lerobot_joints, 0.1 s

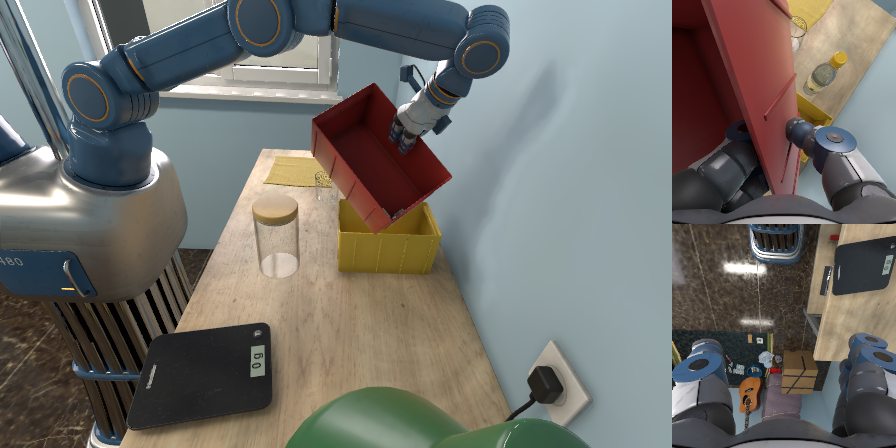R joints -27 38 18 77 -26 82 -39, 441 82 431, 0 0 -100, 0 100 0, 115, tips 0 -72 116, 15 70 117, -15 70 117. L joints 77 41 -3 38 -28 103 -130, 33 722 336, -49 -28 -83, -62 78 11, 0, tips 0 12 115, 15 -8 120, -15 -6 119. Torso joints 343. Camera 657 577 560, -82 2 -57, 0 100 4
{"right_j1.pos": -27.2, "right_j2.pos": 38.3, "right_j3.pos": 18.4, "right_j4.pos": 77.2, "right_j5.pos": -26.1, "right_j6.pos": 81.5, "right_j7.pos": -39.3, "right_grip.pos": 100, "right_thumb_x.pos": 0.0, "right_thumb_y.pos": -71.6, "right_thumb_z.pos": 115.8, "right_index_x.pos": 15.3, "right_index_y.pos": 70.4, "right_index_z.pos": 117.4, "right_middle_x.pos": -15.3, "right_middle_y.pos": 70.4, "right_middle_z.pos": 117.4, "left_j1.pos": 77.2, "left_j2.pos": 40.9, "left_j3.pos": -3.1, "left_j4.pos": 38.3, "left_j5.pos": -27.9, "left_j6.pos": 103.4, "left_j7.pos": -129.9, "left_grip.pos": 0, "left_thumb_x.pos": 0.0, "left_thumb_y.pos": 11.5, "left_thumb_z.pos": 115.0, "left_index_x.pos": 14.7, "left_index_y.pos": -8.1, "left_index_z.pos": 119.6, "left_middle_x.pos": -15.4, "left_middle_y.pos": -6.1, "left_middle_z.pos": 118.7, "t1.pos": 342.8}

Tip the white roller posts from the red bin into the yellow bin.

{"right_j1.pos": -27.2, "right_j2.pos": 38.3, "right_j3.pos": 18.4, "right_j4.pos": 77.2, "right_j5.pos": -26.1, "right_j6.pos": 81.5, "right_j7.pos": -39.3, "right_grip.pos": 100, "right_thumb_x.pos": 0.0, "right_thumb_y.pos": -71.6, "right_thumb_z.pos": 115.8, "right_index_x.pos": 15.3, "right_index_y.pos": 70.4, "right_index_z.pos": 117.4, "right_middle_x.pos": -15.3, "right_middle_y.pos": 70.4, "right_middle_z.pos": 117.4, "left_j1.pos": 74.5, "left_j2.pos": 40.6, "left_j3.pos": -6.4, "left_j4.pos": 40.7, "left_j5.pos": -36.7, "left_j6.pos": 101.2, "left_j7.pos": -136.2, "left_grip.pos": 0, "left_thumb_x.pos": 0.0, "left_thumb_y.pos": -7.0, "left_thumb_z.pos": 99.1, "left_index_x.pos": 15.1, "left_index_y.pos": 11.5, "left_index_z.pos": 107.4, "left_middle_x.pos": -15.2, "left_middle_y.pos": 11.4, "left_middle_z.pos": 107.6, "t1.pos": 342.8}
